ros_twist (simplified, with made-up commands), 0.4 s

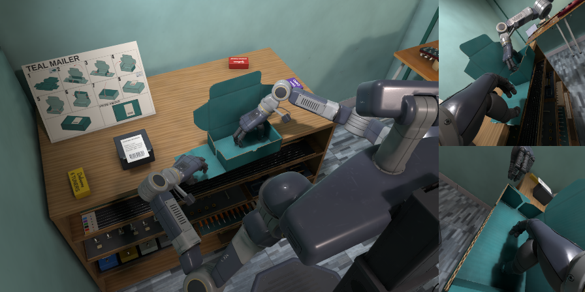R 530 45 847, 0 0 -100, 6 100 0, 69, tips 15 4 124, 24 87 125, 6 89 125, -10 41 61, -21 40 55. L 431 296 881, 24 -35 -91, -44 79 -42, 28, tips 15 -25 125, 24 -69 125, 6 -68 125, -10 -40 66, -21 -39 60. Base. Camera -250 533 1839, 60 -28 -75, -41 -91 1

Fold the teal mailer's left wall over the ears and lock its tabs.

right_twist: {linear: {x: 0.000, y: 0.000, z: 0.000}, angular: {x: 0.00, y: 0.00, z: 0.00}}
right_gripper: {position: 0.068}
right_thumb: {thumb_x: 0.000, thumb_y: 0.000, thumb_z: 0.000}
right_index: {index_x: 0.000, index_y: 0.003, index_z: 0.000}
right_middle: {middle_x: 0.000, middle_y: 0.003, middle_z: 0.000}
right_ring: {ring_x: 0.000, ring_y: 0.000, ring_z: 0.003}
right_little: {little_x: 0.000, little_y: 0.000, little_z: 0.003}
left_twist: {linear: {x: -0.096, y: 0.087, z: 0.013}, angular: {x: -0.51, y: -0.29, z: 0.33}}
left_gripper: {position: 0.028}
left_thumb: {thumb_x: 0.000, thumb_y: 0.000, thumb_z: 0.000}
left_index: {index_x: 0.000, index_y: 0.000, index_z: 0.000}
left_middle: {middle_x: 0.000, middle_y: 0.000, middle_z: 0.000}
left_ring: {ring_x: 0.000, ring_y: 0.000, ring_z: 0.000}
left_little: {little_x: 0.000, little_y: 0.000, little_z: 0.000}
cmd_vel: {linear: {x: 0.000, y: 0.000}, angular: {z: 0.000}}
